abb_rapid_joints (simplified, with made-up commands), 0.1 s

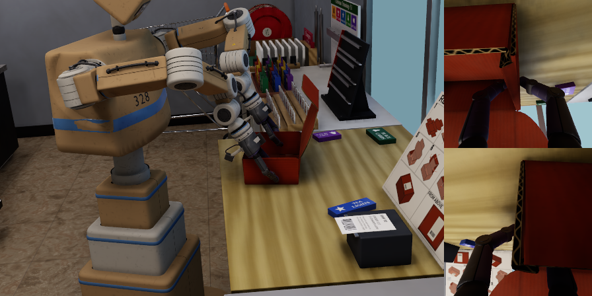R joints 104 1 -119 94 -60 -24 85, 498 -80 24, 55 3 -84, -10 99 -4, 2, tips 0 -6 144, 0 13 144. L joints 108 11 -117 108 -69 -24 102, 472 155 46, 52 6 -85, -11 99 0, 3, tips 0 8 142, 0 -11 142. Torso joints 426. Base. Camera 806 -1561 669, -28 90 -34, 96 27 -7
T_ROB_R: MoveAbsJ [103.6,1.3,-118.8,93.5,-60.3,-24.0,85.2], v10, fine, tool0;
T_ROB_R: g_MoveTo 2.3;
T_ROB_R: Set_thumb [0.0,-5.7,144.0];
T_ROB_R: Set_index [0.0,13.1,143.9];
T_ROB_L: MoveAbsJ [107.8,11.3,-117.0,107.8,-69.1,-24.0,101.7], v10, fine, tool0;
T_ROB_L: g_MoveTo 2.9;
T_ROB_L: Set_thumb [0.0,8.1,141.7];
T_ROB_L: Set_index [0.0,-11.4,142.2];
Set_torso [425.8];
Set_base [0.0,0.0,0.0];

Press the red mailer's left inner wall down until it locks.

T_ROB_R: MoveAbsJ [103.4,1.3,-118.8,93.0,-60.0,-23.4,84.6], v30, fine, tool0;
T_ROB_R: g_MoveTo 0.0;
T_ROB_R: Set_thumb [0.0,20.7,127.1];
T_ROB_R: Set_index [0.0,-24.9,118.3];
T_ROB_L: MoveAbsJ [106.0,10.8,-118.2,106.8,-67.9,-26.8,101.5], v80, fine, tool0;
T_ROB_L: g_MoveTo 0.0;
T_ROB_L: Set_thumb [0.0,4.1,141.7];
T_ROB_L: Set_index [0.0,-8.4,142.2];
